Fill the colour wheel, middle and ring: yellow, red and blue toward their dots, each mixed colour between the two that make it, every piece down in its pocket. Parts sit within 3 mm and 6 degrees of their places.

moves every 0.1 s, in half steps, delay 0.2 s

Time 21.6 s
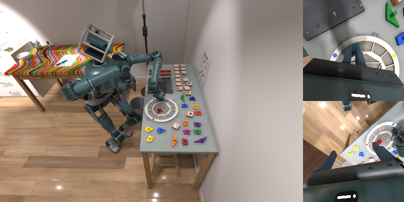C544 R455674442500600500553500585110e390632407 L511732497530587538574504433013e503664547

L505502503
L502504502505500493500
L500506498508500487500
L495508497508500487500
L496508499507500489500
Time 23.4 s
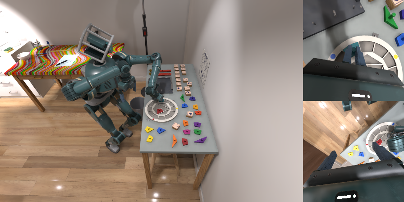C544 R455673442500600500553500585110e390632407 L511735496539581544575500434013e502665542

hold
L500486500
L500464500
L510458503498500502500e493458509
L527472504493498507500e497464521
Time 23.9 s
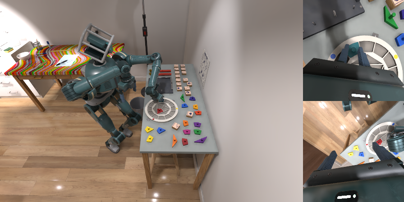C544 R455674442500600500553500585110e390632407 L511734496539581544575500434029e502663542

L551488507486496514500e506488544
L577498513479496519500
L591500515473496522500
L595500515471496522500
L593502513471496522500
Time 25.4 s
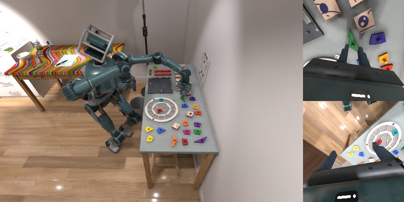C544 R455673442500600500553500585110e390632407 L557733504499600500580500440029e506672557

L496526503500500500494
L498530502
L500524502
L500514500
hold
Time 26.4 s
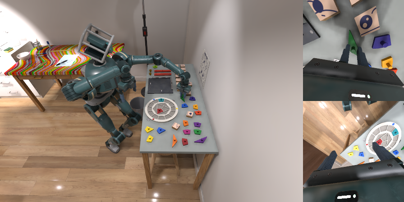C544 R455673442500600500553500585110e390632407 L557739504500600500580500440016e506675558

hold
hold
L500482500
L498462498500502500500
L491446495500512500500
L482442490500524500500
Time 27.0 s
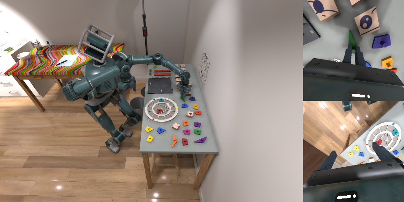C544 R455674442500600500553500585110e390632407 L557736504499600500580500440012e506673558

L474460486498538500500
L467484484498548500500
L465496483496554501500
L465500481496554503500
L465500479496554503500
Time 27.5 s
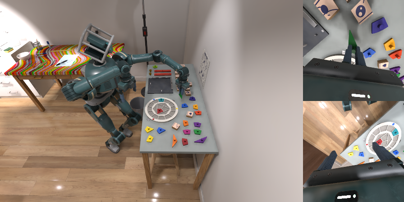C544 R455674442500600500553500585110e390632407 L551726501499600499557499418012e506669562

L465500479496554501500
L465500481496552499500
L465500481496554501500
L465500481496554501500
L463502481496554499500
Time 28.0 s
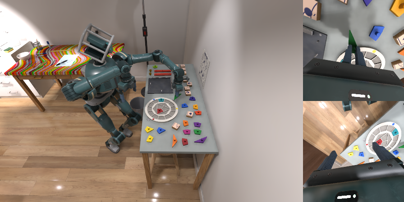C544 R455673442500600500553500585110e390632407 L542726496498600496513496401012e506669563

L463500481494554499500
L465500481494554499500
L465500481496552499500
L463500481496552499500
L463500479494554499500
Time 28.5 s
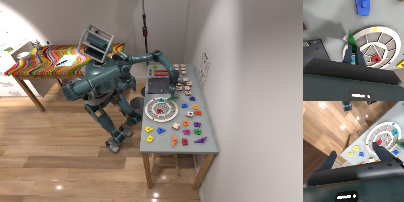C544 R455673442500600500553500585110e390632407 L531726490496600493457492410012e506671563

L465500481493554497500
L465500481493552497500
L465502481493552497500e499496496
L469516482495546497500
L476528487498536498500
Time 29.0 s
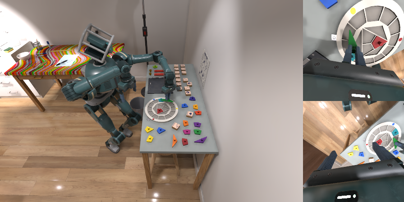C544 R455673442500600500553500585110e390632407 L521726485494599490418489444012e506671562

L487534494498520500500
L496530499498506500500
L500516500
hold
hold
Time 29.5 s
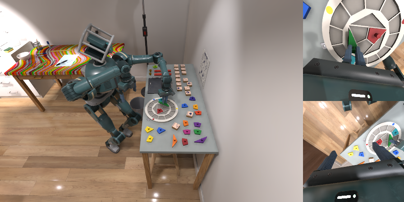C544 R455673442500600500553500585110e390632407 L516734482493599489407489465012e506674561

L500500500
L500502500
L500506500
L500510500
L500510500
L500508500500500498500
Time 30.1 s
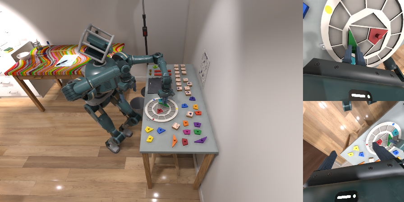C544 R455673442500600500553500585110e390632407 L516735482493599489407489464012e506675561

L500506502
L503502506502500500500
L503504504508500497500
L500506500513500492500
L498508498515500490500
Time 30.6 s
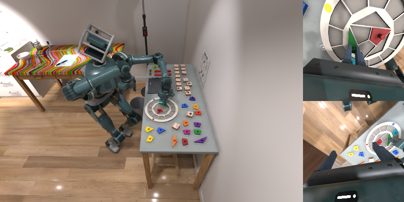C544 R455673442500600500553500585110e390632407 L517736483494599492407492464012e506675561

L498508498513500492500
L500508498
L500506500502500500500
hold
hold
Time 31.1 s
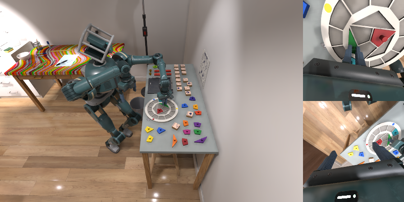C544 R455673442500600500553500585110e390632407 L516737482500600501407500464012e506674556

L500498500
L498488500498500500500
L498480498487500508500
L500480498478500513500
L500488500483500510500
L500496500
hold
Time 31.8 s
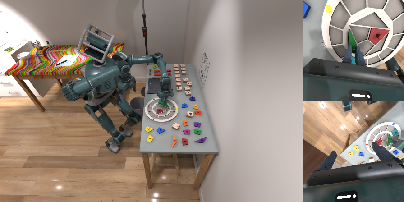C544 R455673442500600500553500585110e390632407 L516733482494599490407491464012e506674561

hold
L500508500498500498500
L500514500496498499500
L500514500
L502510500
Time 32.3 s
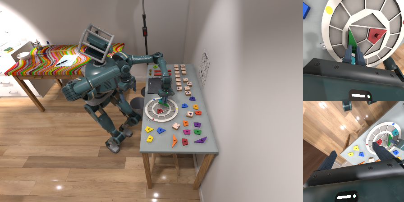C544 R455673442500600500553500585110e390632407 L516734482494599489407490464012e506675562

L502506502
L503504504502500498500
L503506504507500495500
L500506500513500492500
L500508498515500490500
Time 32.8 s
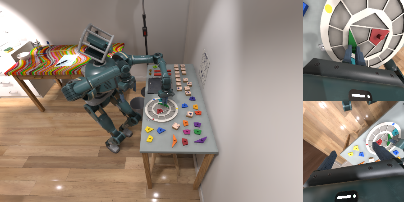C544 R455673442500600500553500585110e390632407 L517736483495599488407491463012e506676562

L500508498513500492500
L500508498
hold
L500508500500500500500
hold
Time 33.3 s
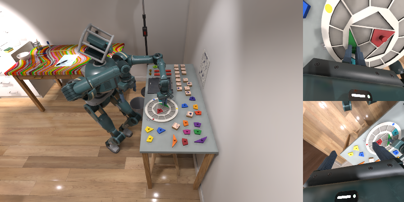C544 R455673442500600500553500585110e390632408 L516737482501600498407500463012e506674557

L500506500
L500498500
L498490500498500502500
L498480498487500508500
L500478498478500513500
L500488500483500510500
hold
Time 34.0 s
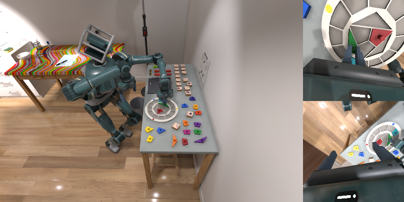C544 R455674442500600500553500585110e390632407 L516735482499600494407497463012e506674559

hold
hold
L500506500498500500500
L500514500496500499500
L500514500
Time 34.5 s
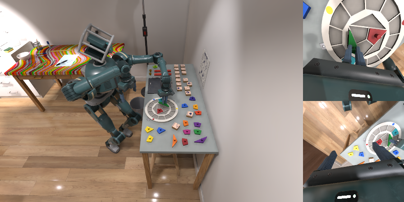C544 R455673442500600500553500585110e390632407 L516733482494599487407490464012e506675563

L500510500
L502506502
L503504506502500500500
L503506504507500495500
L500506500513500490500
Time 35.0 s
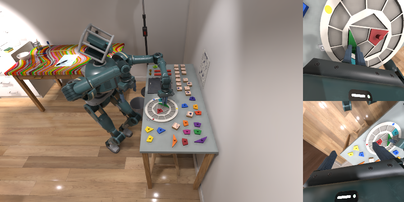C544 R455673442500600500553500585110e390632407 L516736482495599485407490464012e506676564

L498508498515500490500
L498510498513500494500
L500508498508500497500
L500508500
hold
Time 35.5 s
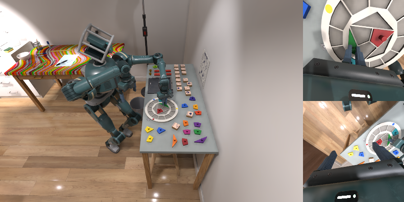C544 R455673442500600500553500585110e390632407 L516737482502600496407500463012e506674558

hold
L500490500
L500470500500498502500
L507450503500488500500
L518446510500476500500
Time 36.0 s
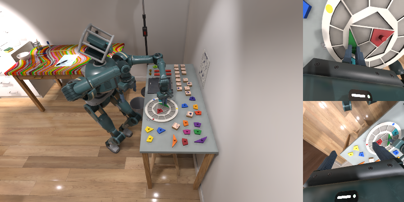C544 R456674442500600500553500585110e390632407 L516734482502600497407500463012e506673558

L526468514500462500500e499480506
L535488517500450500500e499486508
L537498521500444500500
L537500521500444500500
L537500521500444500500
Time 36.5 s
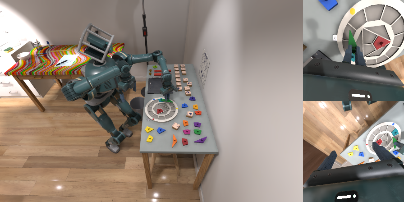C544 R455673442500600500553500585110e390632407 L524727486503600498428501430012e506669560

L535500519500446500500
L537500519500446500500
L537500521500446500500
L537500521500446498500
L537500521500444498500
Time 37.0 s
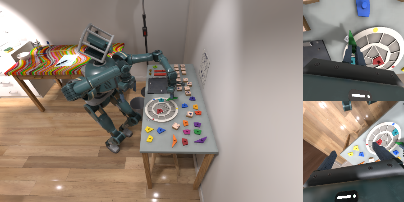C544 R455674442500600500553500585110e390632407 L534727492503600499474500403012e506669562

L537500519500444500500
L537502519500446500500
L535500519500446500500
L535500521500444500500
L537500521500444500500
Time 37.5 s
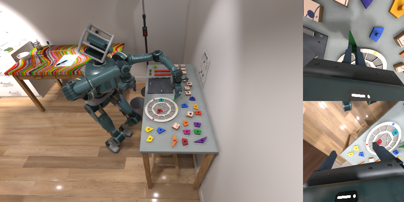C544 R455673442500600500553500585110e390632407 L545727498504600501527500404012e506670562

L537502519500446500500
L535504519500446500500
L533512518502450500500
L528532514502460500500
L520548509500472498500
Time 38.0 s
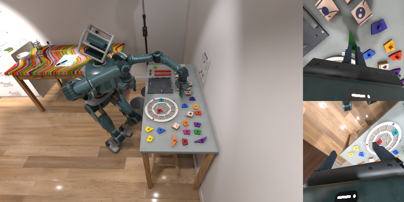C544 R455673442500600500553500585110e390632407 L555728503502600504572501431012e506671559

L509546505
L502534502500496500500
L500524500
L500514498
L500508500
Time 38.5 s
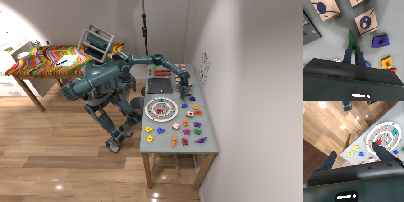C544 R455673442500600500553500585110e390632407 L557738505502600504581501441012e506676557

L500506500
hold
hold
L500500500
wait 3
L500500500500500500516
hold
hold
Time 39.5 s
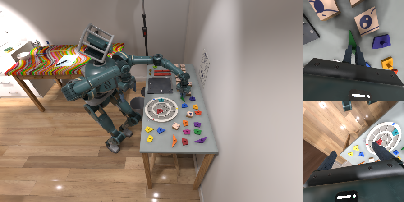C544 R455673442500600500553500585110e390632407 L557739504502600504580501441012e506676557

hold
L500492500
L500472500
L500458500
L498462500
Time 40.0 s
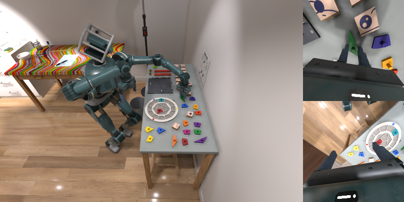C544 R455673442500600500553500585110e390632407 L557739504502600504580501441028e506676557

L498474500498500502500
L502488498494500503500
L502500498492500503500
L500512500
L500514500
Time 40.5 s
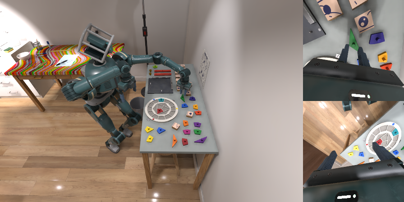C544 R455673442500600500553500585110e390632407 L557730504501600501581500441028e506673559

L500510500
hold
hold
L500514500
L500528498500502500494
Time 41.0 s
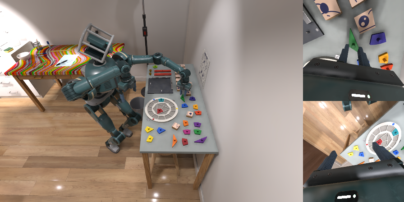C544 R455673442500600500553500585110e390632407 L557733504500600500580500441028e506674559

L500530498
L500524500500500500500
L500514500
hold
hold
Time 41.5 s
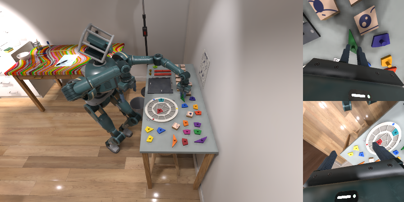C544 R455673442500600500553500585110e390632407 L557738504500600500580500440022e506677558

L500498500500500500478
hold
hold
hold
hold
hold
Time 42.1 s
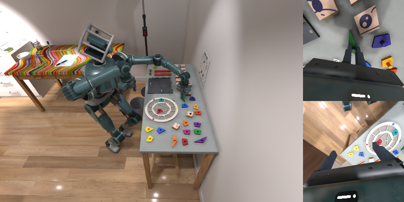C544 R455673442500600500553500585110e390632407 L557739504500600500580500440012e506677558

L500482500
L498464500500502500500
L492446497500512500500
L485442492498524502500
L474460486498538502500
L467484482498548500500
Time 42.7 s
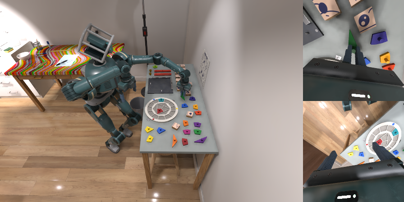C544 R455673442500600500553500585110e390632407 L556730503500600500576500435012e506672559

L465496483496552501500
L465498481496552501500
L463500479496554501500
L463500481496554501500
L465502481496554501500
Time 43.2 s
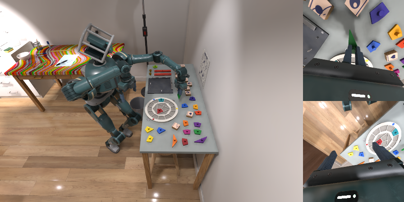C544 R455673442500600500553500585110e390632407 L547726499499600497538498408012e506671562

L465502481496554501500
L463500481496554501500
L463500481496554499500
L465500481494552499500
L465500481494552499500
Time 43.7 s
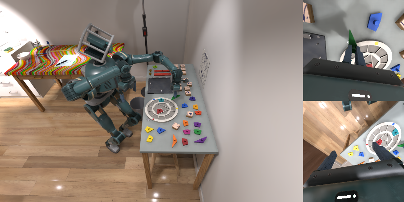C544 R455674442500600500553500585110e390632407 L538726494497600495492495400012e506672563

L465500481496554499500e500498498
L463500481496554499500e499494496
L463498481493554497500
L465500481493552497500
L465500481493552497500
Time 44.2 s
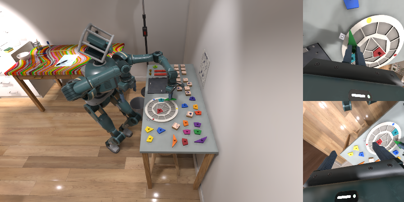C544 R455674442500600500553500585110e390632407 L526726488495600492439490421012e506672563

L465504481493552497500
L469516484495546497500
L476528487496536499500
L485532492498522500500
L496528499
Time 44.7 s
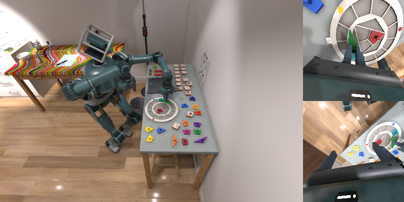C544 R455673442500600500553500585110e390632407 L517729483493599489410490459012e506675562

L500518500
hold
hold
hold
L502504500500500498500
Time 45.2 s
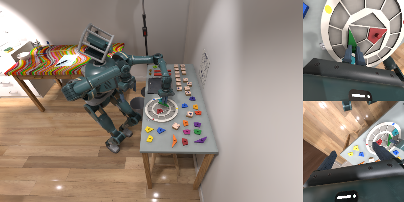C544 R455673442500600500553500585110e390632407 L516734482493599489407489464012e506677562

L502508502
L500510502
L500508500
L500506502
L503504504
L502504502507500495500
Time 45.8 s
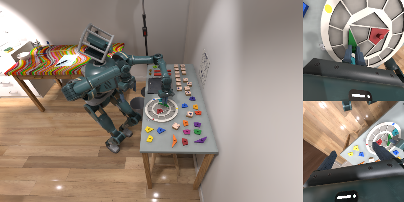C544 R455673442500600500553500585110e390632407 L516736483493599489407490464012e506678562

L500506498515500492500
L500508498515500492500
L500506498511500492500
hold
L500504500502500498500
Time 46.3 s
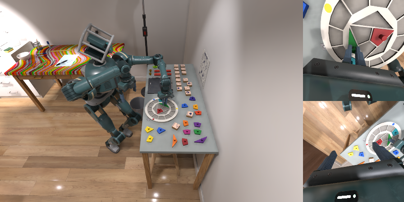C544 R455673442500600500553500585110e390632407 L516737483499600498407498464012e506676557

hold
hold
hold
L498502500500500502516
hold
L500502500500500500500
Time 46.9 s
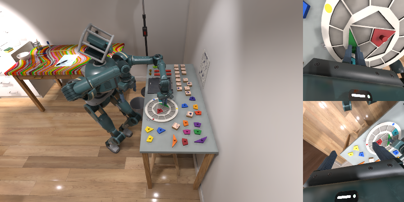C544 R455674442500600500553500585110e390632407 L516737483500600500407500464014e506676556

hold
L500496500
L498476500
L502456500
L517458504498500498500
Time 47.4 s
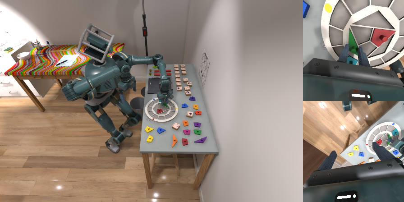C544 R455674442500600500553500585110e390632407 L516736483500600500407500464028e506676556

L538474509494500499500
L567488519490498497500
L593496525487498494500
L601500528485498494500
L603500528485498494500
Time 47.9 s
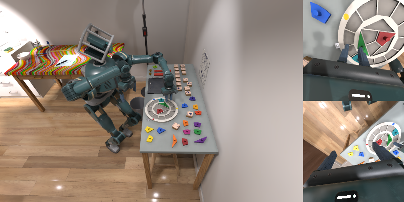C544 R455673442500600500553500585110e390632407 L530729486503600493407500463028e506674561

L605500527485498492500
L603500528485498492500
L603500528483498492500
L603500526483498492500
L596500525485498492500
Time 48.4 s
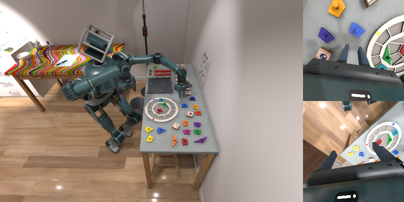C544 R455673442500600500553500585110e390632407 L559729494509597478408499461028e506677563

L584504520489500493500
L556514512493500495500
L527520504495498497500
L510514501
hold
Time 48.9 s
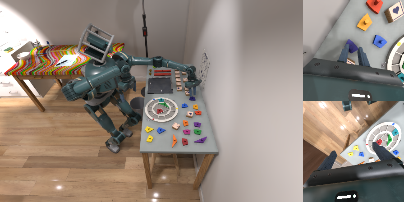C544 R455674442500600500553500585110e390632407 L578731499513594469408500460028e506680554

L500500498
hold
L500502500
L500514502
L499528504500502500494
L498530502
